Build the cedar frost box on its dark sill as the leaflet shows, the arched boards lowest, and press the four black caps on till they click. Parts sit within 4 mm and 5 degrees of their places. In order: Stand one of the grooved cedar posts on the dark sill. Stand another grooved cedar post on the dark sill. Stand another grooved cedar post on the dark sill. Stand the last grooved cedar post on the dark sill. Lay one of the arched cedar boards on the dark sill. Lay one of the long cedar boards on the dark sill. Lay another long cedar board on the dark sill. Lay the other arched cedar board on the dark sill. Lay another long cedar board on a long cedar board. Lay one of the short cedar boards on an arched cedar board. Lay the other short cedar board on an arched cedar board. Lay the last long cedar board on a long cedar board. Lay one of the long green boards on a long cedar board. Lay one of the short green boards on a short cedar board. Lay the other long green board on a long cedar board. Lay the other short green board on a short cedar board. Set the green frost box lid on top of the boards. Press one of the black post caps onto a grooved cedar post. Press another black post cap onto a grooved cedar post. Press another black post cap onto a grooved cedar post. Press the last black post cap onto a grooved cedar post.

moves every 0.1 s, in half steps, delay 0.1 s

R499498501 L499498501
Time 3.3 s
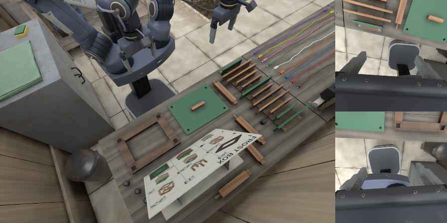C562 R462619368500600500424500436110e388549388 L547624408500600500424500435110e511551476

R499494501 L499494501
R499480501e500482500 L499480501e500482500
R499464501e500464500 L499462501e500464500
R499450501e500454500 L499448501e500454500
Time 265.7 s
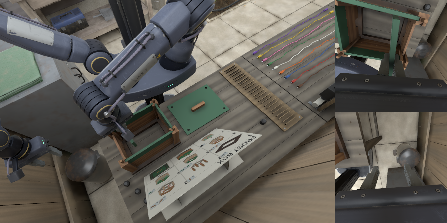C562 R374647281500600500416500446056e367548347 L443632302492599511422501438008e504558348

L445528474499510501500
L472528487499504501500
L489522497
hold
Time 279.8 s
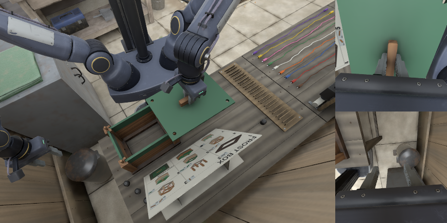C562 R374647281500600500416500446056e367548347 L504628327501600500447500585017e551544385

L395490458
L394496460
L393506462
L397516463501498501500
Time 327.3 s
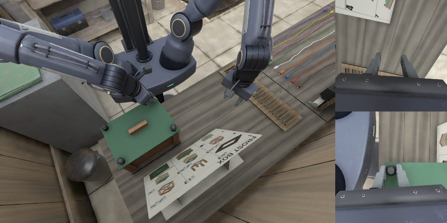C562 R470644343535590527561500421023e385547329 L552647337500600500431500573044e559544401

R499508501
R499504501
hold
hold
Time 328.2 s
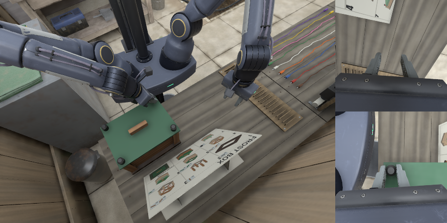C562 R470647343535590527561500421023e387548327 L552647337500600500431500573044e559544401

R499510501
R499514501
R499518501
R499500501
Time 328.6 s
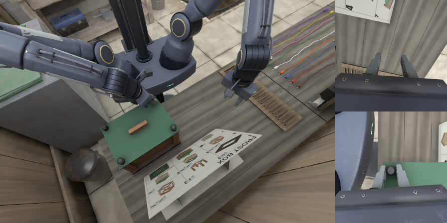C562 R470647343535590527561500421023e387548326 L551647337500600500431500573044e559544401

hold
R500498503
hold
hold
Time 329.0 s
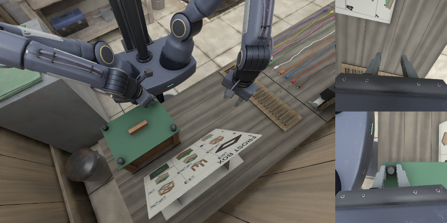C562 R470648343535590527561500421023e387548326 L552647337500600500431500573044e559545401

hold
R499498501500500500521
hold
hold
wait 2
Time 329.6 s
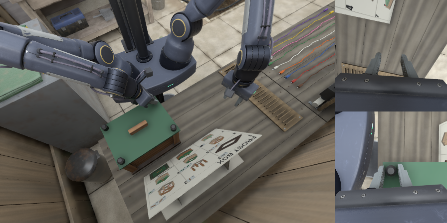C562 R470647343535590527561500421037e387548326 L552647337500600500431500573044e559544401

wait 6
R497500503
hold
hold
R499486501
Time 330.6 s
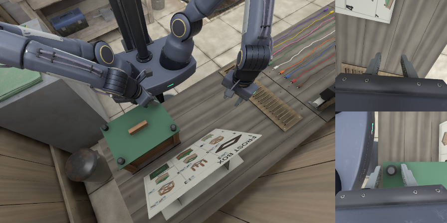C562 R470648343535590527561500421044e387548326 L552647337500600500431500573044e559544401

R494470500500500500516
R482450495
R468440491
R461450489e467468586
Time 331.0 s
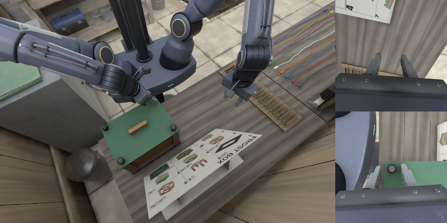C562 R469642342535590527561500421044e383545332 L552647337500600500431500573044e559544401

R461464489e483470580
R462472488e490476573
R464474490e484488557
R457474488e456514532
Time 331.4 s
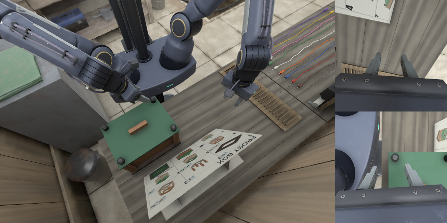C562 R461633340535590527561500421060e379539350 L552647337500600500431500573044e559545401

R447470483e423542510
R440470478e417552510
R449474482
R467482490
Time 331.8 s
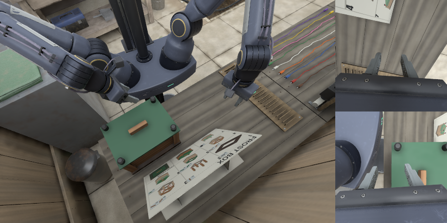C562 R451627336535590527561500421060e366546355 L552647337499600500431500573044e559544401

R485488495
hold
hold
hold
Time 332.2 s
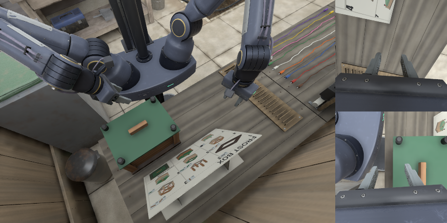C562 R446625334535590527561500421060e361549356 L552647337500600500431500573044e559544401

hold
hold
hold
hold
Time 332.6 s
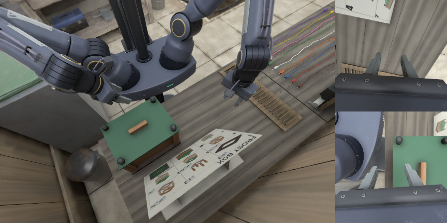C562 R446625334535590527561500421060e361549356 L552647337500600500431500573044e559544401

hold
hold
hold
hold
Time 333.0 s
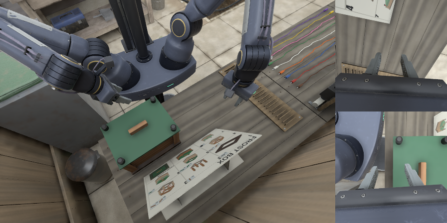C562 R446625334535590527561500421060e361549356 L552647337500600500431500573044e559544401

done
